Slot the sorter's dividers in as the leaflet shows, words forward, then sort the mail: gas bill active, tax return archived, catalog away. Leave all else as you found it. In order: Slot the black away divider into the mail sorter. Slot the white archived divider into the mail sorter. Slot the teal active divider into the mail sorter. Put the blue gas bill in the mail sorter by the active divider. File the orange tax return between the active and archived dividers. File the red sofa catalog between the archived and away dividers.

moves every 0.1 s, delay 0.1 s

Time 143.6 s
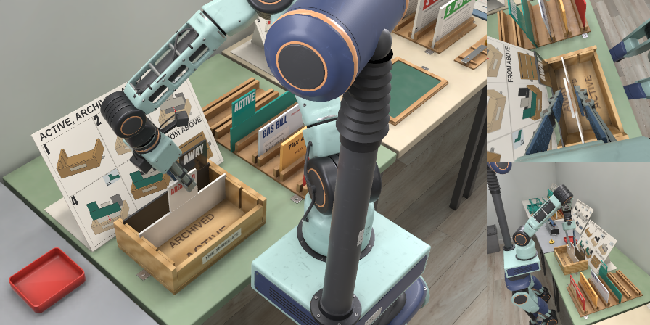C543 R464765525531590531572499431030e510657534

R518463521
R525471534
R527479542
R525485546500500500500
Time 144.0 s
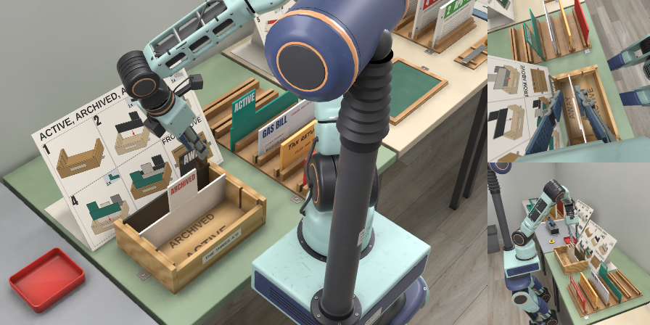C543 R472750536531590531572499430030e526648530

R523489549
R522493549
R520496550
R519498550
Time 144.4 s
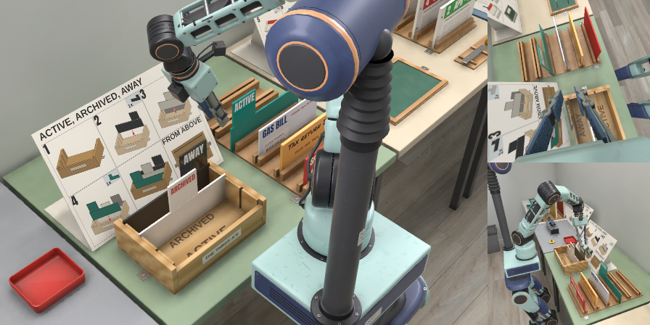C543 R482745558530591530572499430030e541647531

R519500551
R519503551500499501500
R518506552
R519509550
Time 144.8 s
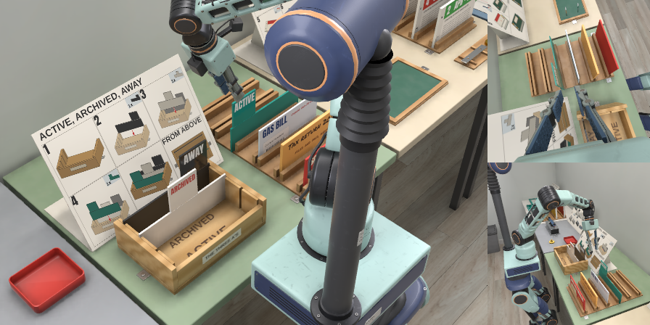C543 R491746580529591529572499431030e549651535

R517515546
R515520540
R512524529
R508526517
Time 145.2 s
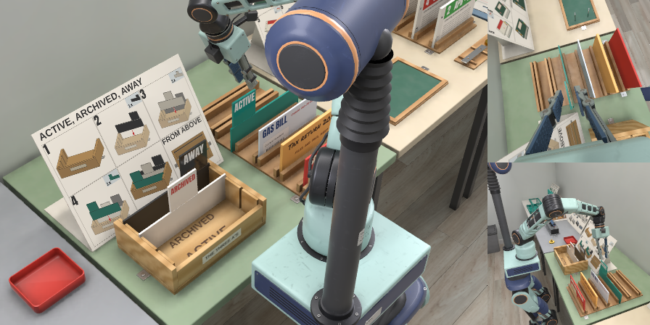C543 R498753599529591529572499431030e553659543

R503522507
R500515501
R499507499
hold
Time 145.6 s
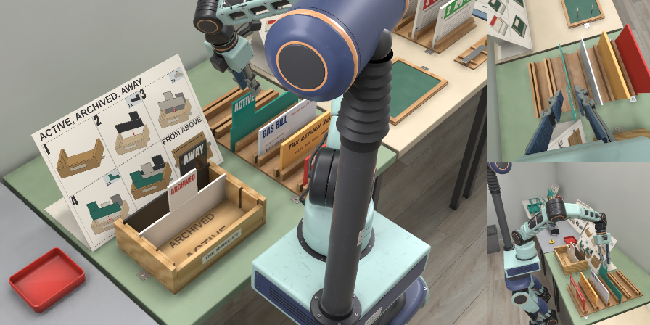C543 R500761602529591530572499431030e553664547

R500501500
hold
R500500500
hold
R499504500
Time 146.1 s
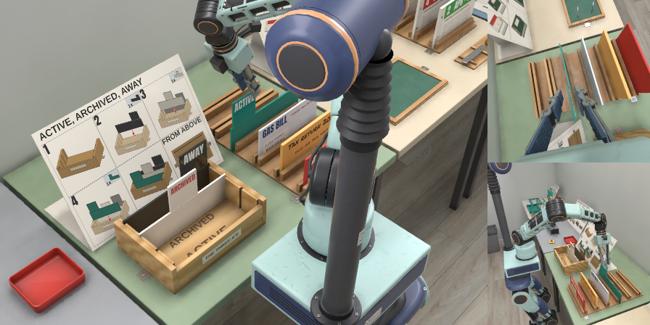C543 R500762602529591530573500431030e553664547

R500511501
R500517501
R500519501
R500519500
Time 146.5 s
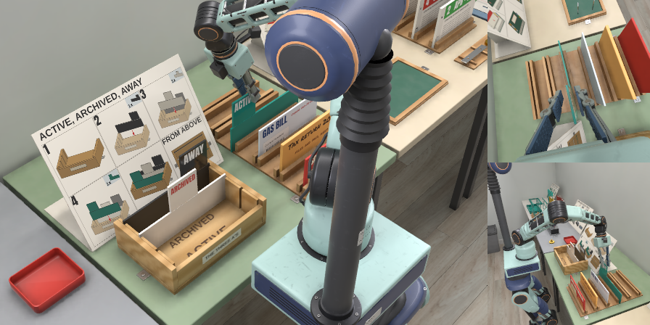C543 R500767602529591530572500431030e552666548

R500516500
R500510500
hold
hold
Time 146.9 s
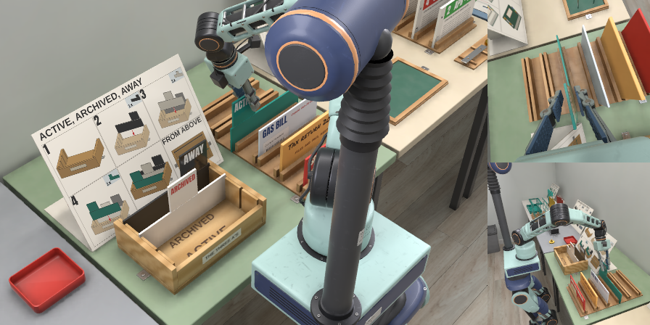C543 R500773602529591530573500431030e551669551

R500500500500501500470
hold
hold
hold
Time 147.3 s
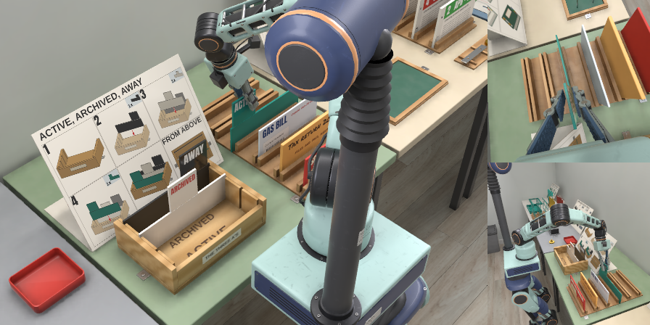C543 R500773602530591530572500431014e551670551

hold
hold
hold
hold
R500489500
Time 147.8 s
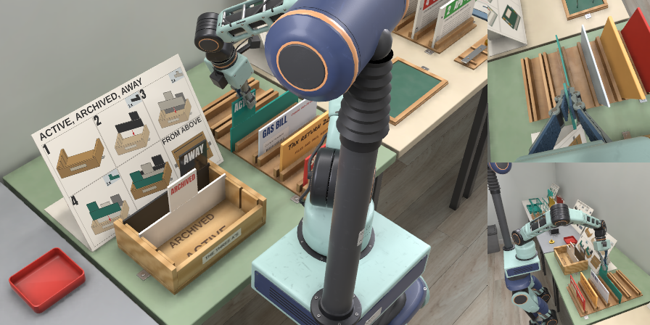C543 R500773602530591530572500431004e551670551

R500478500
R501471498
R501467495
R500462486
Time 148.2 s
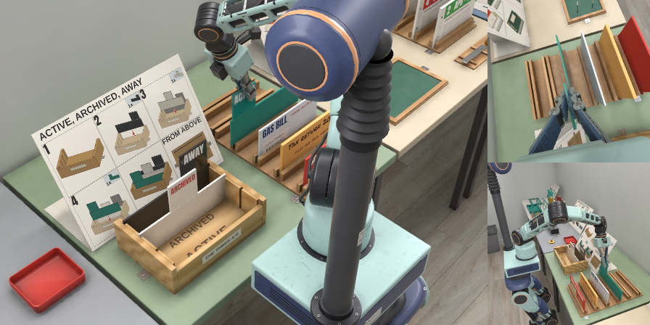C543 R500765602529591530572500431004e553666548

R500459475e504471475
R499461466e503469471
R497466460499500499500
R495472457
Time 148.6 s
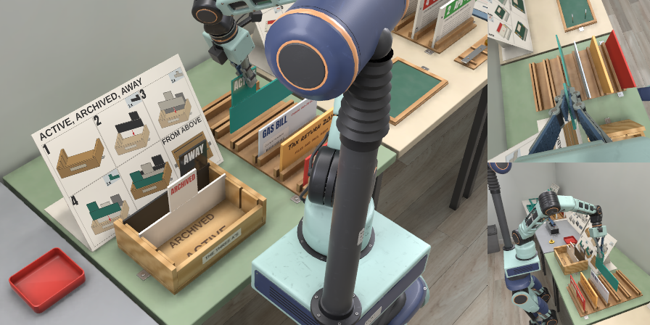C543 R500748592529591530572500431004e555654538

R494476454
R492480451499500498500
R489484451
R487487450498500498500
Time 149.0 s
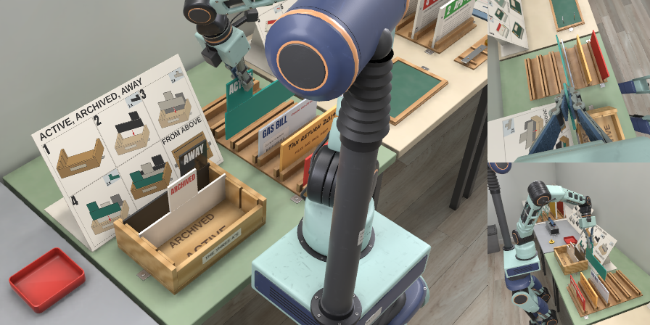C543 R497737572530591530572499431004e555644525

R486490449
R484493449
R482495449499501499500
R480498450498501499500e480494492
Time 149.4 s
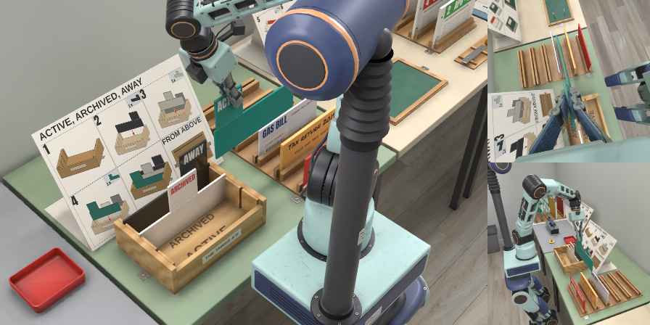C543 R491732550531591529573497431004e550638516

R478500451498500499500e477496494
R476503452e473497494
R474505452499500499500
R472508455
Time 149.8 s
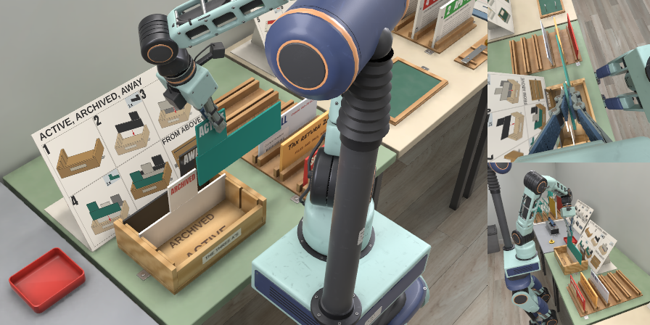C543 R481732529533590528572495431004e540636512

R469511459498500500500
R468516464
R468520470
R474523480
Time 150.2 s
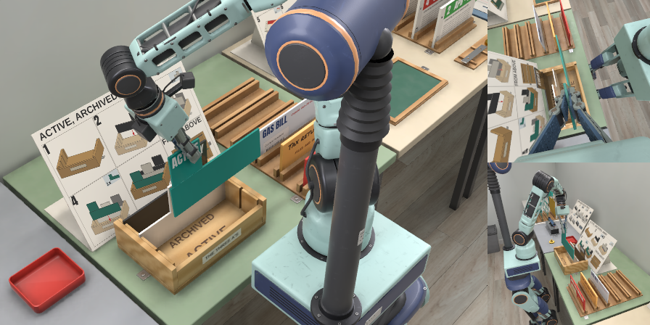C543 R469737511534590526572493431004e522639514

R482524490
R491521496
R497516499
R500510500
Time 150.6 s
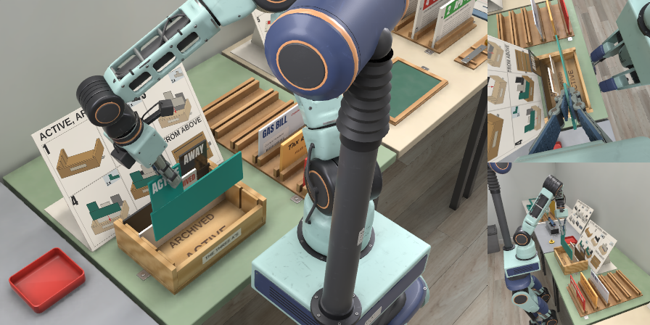C543 R460747505534590526572493431004e509646518

R501505500
R500502500
R500501500
R500501500
